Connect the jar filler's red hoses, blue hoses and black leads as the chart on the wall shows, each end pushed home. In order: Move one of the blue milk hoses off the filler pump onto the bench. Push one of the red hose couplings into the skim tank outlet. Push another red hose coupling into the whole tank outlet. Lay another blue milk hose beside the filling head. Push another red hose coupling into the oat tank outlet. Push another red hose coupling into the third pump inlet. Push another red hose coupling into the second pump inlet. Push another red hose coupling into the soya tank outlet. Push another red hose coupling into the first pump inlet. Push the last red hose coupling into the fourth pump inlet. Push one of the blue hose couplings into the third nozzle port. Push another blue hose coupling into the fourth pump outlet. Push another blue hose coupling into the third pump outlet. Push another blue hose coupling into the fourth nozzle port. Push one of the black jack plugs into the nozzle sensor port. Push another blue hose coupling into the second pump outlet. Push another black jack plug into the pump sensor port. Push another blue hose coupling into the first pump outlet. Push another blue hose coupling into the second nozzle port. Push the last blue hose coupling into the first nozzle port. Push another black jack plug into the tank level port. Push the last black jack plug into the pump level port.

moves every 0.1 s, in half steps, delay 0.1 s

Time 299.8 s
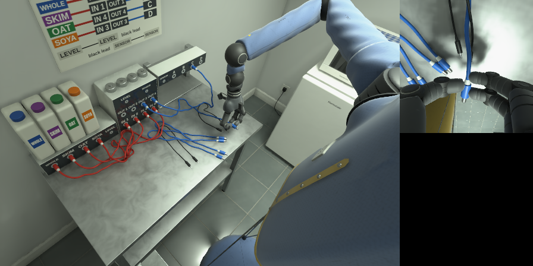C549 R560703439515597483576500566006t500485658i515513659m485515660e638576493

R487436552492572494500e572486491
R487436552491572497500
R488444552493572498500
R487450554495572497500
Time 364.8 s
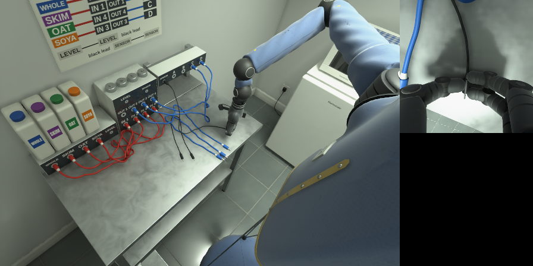C549 R562720443500600500533500594002t500486659i515510661m485512660e643583493

Rt500498500i500502500m500502500
Rt500496500i500504500m500504500
Rt500495500i500505501m500504500
Rt500489502i500512500m500510500
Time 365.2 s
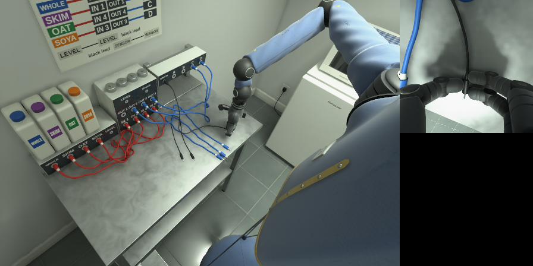C549 R562721443500600499533500594008t500484658i515513660m485514660e643583493

Rt500492500i500510500m500507500
Rt500496501i500510500
Rt500499500i500503500
Rt500501500i500500499
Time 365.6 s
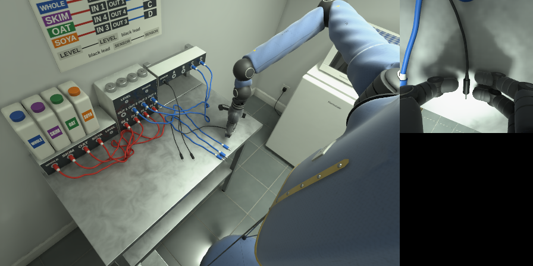C549 R562721443500600499533500594025t500476659i515523660m485522660e643583493

Ri500498500
hold
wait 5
R491500498502492499500
R482500501502486499500t500504500i500496500m500496500
